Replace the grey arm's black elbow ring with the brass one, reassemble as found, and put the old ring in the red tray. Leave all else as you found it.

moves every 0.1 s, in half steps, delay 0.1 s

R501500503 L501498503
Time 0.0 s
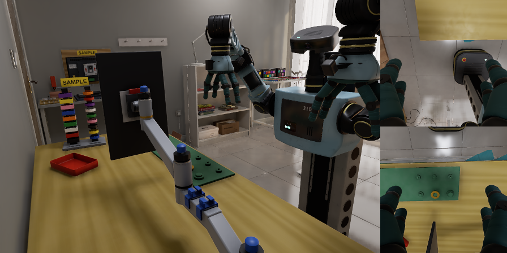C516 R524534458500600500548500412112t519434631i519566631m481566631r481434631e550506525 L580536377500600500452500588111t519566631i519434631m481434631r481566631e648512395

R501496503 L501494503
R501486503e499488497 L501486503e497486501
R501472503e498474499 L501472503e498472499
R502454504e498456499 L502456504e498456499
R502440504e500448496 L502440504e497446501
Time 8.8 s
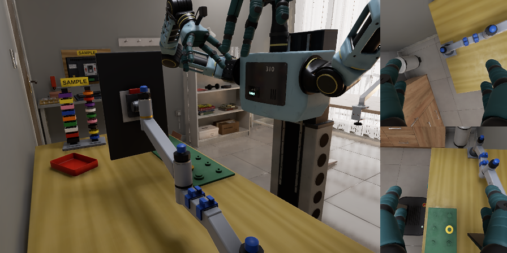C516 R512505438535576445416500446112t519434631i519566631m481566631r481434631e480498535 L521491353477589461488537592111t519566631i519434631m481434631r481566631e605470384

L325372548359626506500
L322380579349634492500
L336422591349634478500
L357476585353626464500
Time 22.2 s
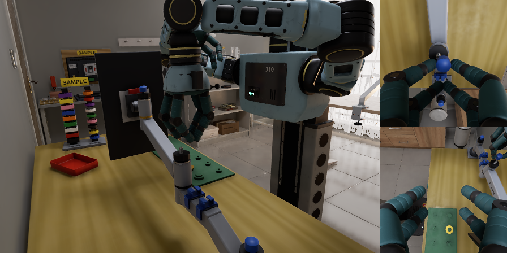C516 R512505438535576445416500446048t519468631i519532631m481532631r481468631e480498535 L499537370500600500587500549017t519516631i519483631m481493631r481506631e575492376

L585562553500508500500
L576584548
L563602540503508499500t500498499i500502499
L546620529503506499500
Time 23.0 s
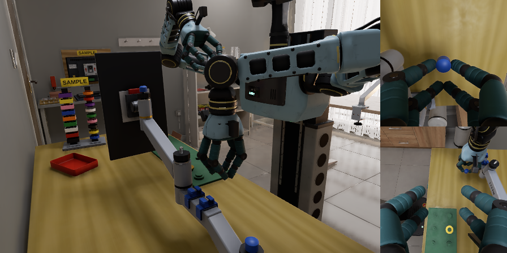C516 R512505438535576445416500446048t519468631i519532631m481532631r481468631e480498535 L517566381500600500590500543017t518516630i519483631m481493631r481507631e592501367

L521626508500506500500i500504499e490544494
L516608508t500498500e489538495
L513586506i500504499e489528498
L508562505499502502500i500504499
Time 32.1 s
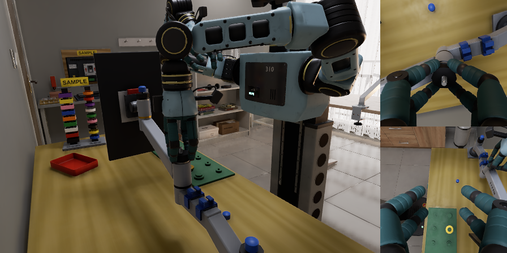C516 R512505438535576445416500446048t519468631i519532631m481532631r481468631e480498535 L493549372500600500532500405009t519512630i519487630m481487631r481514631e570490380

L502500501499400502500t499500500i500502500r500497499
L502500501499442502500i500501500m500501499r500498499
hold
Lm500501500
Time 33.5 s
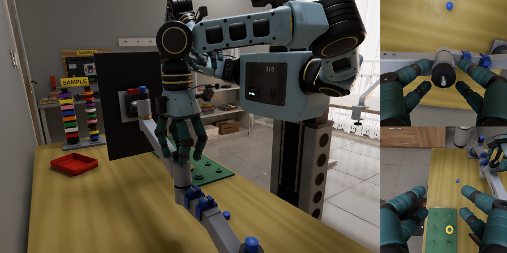C516 R512505438535576445416500446048t519468631i519532631m481532631r481468631e480498535 L493548372500600499557500418039t519527631i519472631m481472631r481527631e570489380

L502500501501638498500
L502498501500640500500i500501500
L503498502500642500500m500501500
L503498502498642499500
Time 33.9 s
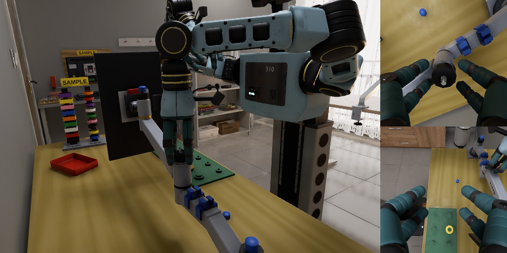C516 R512505438535576445416500446048t519468631i519532631m481532631r481468631e480498535 L493548372500600500488500401038t519527631i519472631m481472631r481527631e570492379

L502500501498644499500
L502500501498644499500
L502498501500644500500
L502498501500642500500
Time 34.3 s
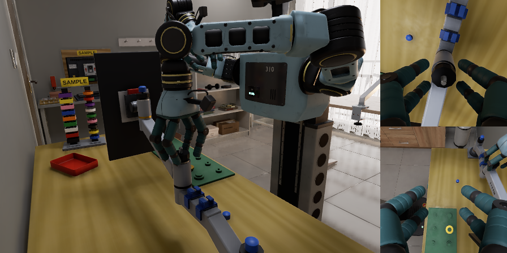C516 R512505438535576445416500446048t519468631i519532631m481532631r481468631e480498535 L493548372500600500422500438038t519527631i519473631m481473631r481527631e570494378

L503498502500642500500e497508498
L502498504500642500500
L501500503500644500500
L502500501498644499500
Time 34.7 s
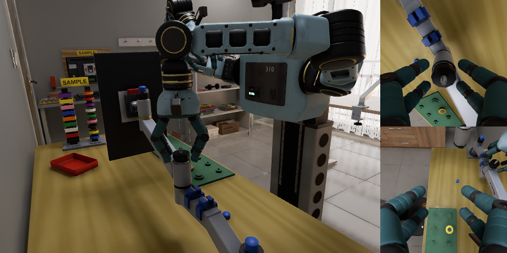C516 R512505438535576445416500446048t519468631i519532631m481532631r481468631e480498535 L494548372500600500400500510038t519527631i519473631m481473631r481527631e570496377

L502500501498644499500
L502498501500642500500
L503498502500642500500
L502498501500642500500e496506500
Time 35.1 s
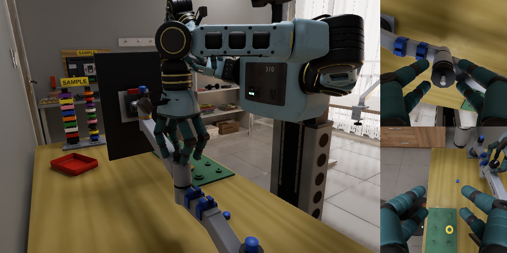C516 R512505438535576445416500446048t519468631i519532631m481532631r481468631e480498535 L493549372500600500436500577038t519527631i519473631m481473631r481527631e570498376

L502498501500644500500
L502498501500644500500
L501498503500644500500
L502500501498642499500
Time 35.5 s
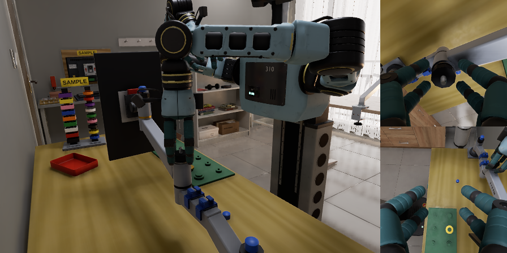C516 R512505438535576445416500446048t519468631i519532631m481532631r481468631e480498535 L493548372500600500508500600038t519527631i519473631m481473631r481527631e570499376

L502500501498640499500t500495500i500506500m500506500r500494500
L503500502498624499500t500489500i500512500m500512500r500488500
L502498504501604498500t500489500i500512500m500512500r500488500
L503498502500572500500t500496499i500506498m500507498r500493498
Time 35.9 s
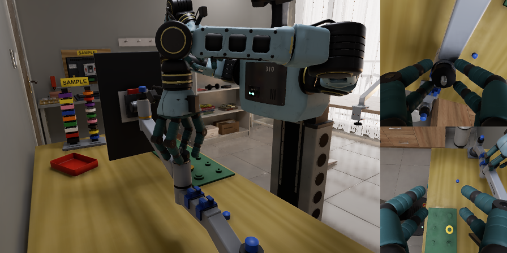C516 R512505438535576445416500446048t519468631i519532631m481532631r481468631e480498535 L494549372500600499572501569024t519520631i519480631m481480631r481520631e570501375

L502498501500538500500t500486495i500521491m500522491r500478491
L502498501500500500500t500477489i500534481m500534480r500466480
L501498503500464500500t500476488i500535478m500535477r500465478e494492506
L502496504500424500500t499483492i500526486m500527485r500474485
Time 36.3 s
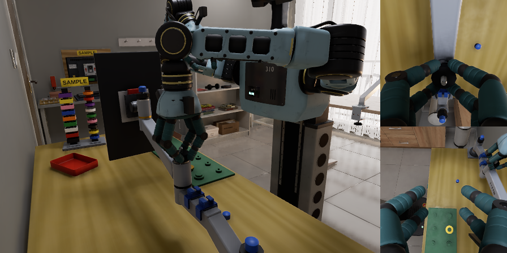C516 R512505438535576445416500446048t519468631i519532631m481532631r481468631e480498535 L494549372500600500584500554008t519513629i519489629m481488629r481511629e570501375

L502496504500388500500t499486493i500522488m500523487r500477487
L502496504499366502500t499488495i500520490m500521489r500479489
L502496504499354502500t499487494i500522489m500523488r500478488
L501496503499352502500t499485493i500524487m500525486r500476486
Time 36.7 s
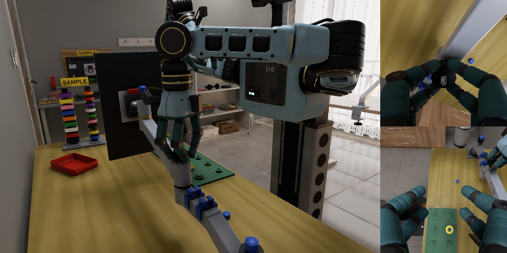C516 R512505437535576445416500446048t519468631i519532631m481532631r481468631e480498535 L494549372500600500542500591008t519513629i519488629m481488630r481511629e570500376

L501498503500350500500t499484492i500526485m500527484r500474485e495488508
L501498503502350501500i500525486m500526485r500475486
L501498503499348502500t499485493i500524487m500525486r500476486
L501498503499348502500r500476487
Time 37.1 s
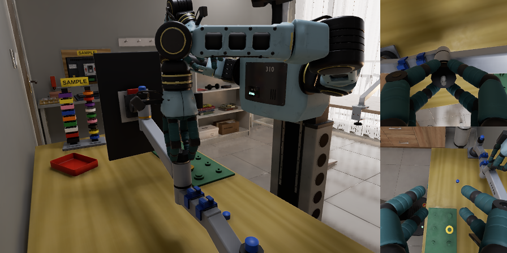C516 R512505438535576445416500446048t519468631i519532631m481532631r481468631e480498535 L494549372500600500463500593008t519512629i519488629m481488630r481511629e570498376

L502498504499348502500
L502498504502350501500
L503498502502350501500
L503498502500350500500t500486494i500523488m500524487e497488508
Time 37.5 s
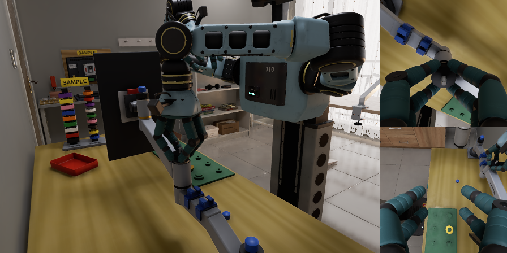C516 R512505438535576445416500446048t519468631i519532631m481532631r481468631e480498535 L494549372500600500407500536008t519513629i519488629m481488630r481511629e570497377

L501498503500348500500r500477488
L501498503500348500500r500477487
L502498501499348502500t499486494
L502498501499350502500
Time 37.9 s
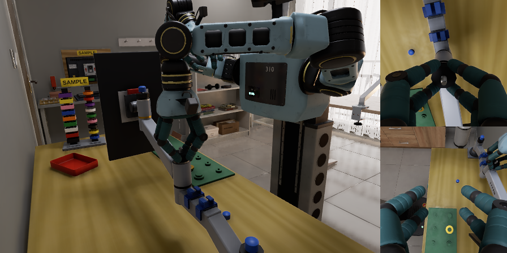C516 R512505438535576445416500446048t519468631i519532631m481532631r481468631e480498535 L493549372500600500410500457008t520513629i519488629m481488630r481511629e570495377

L502498501499350502500
L503498502501350503500e497484508
L503498502502348501500
L503498502502348501500t499487494i500522489m500523488r500478488
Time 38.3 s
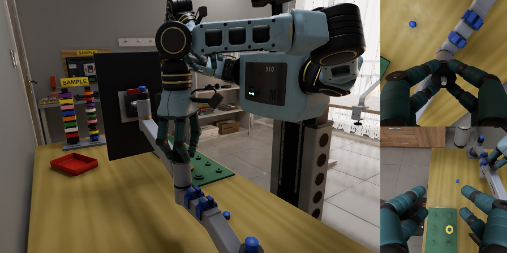C516 R512505438535576445416500446048t519468631i519532631m481532631r481468631e480498535 L493548372500600499469499405008t519513629i519488629m481488630r481511629e570494378

L503498502502348501500
L502498501499350502500
L502498501499356502500
L502498501499394502500
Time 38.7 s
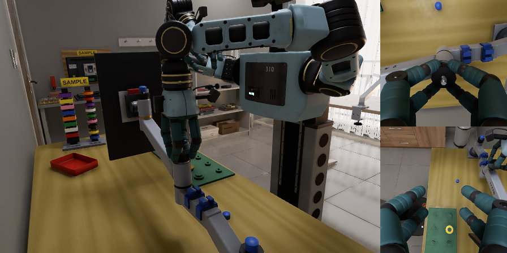C516 R512505438535576445416500446048t519468631i519532631m481532631r481468631e480498535 L493548372500600500548500412008t519513629i519488629m481488630r481511629e570491379

hold
L503498502500474500500
Lt499491497i501515494m501516493r501485493
Lt499492497
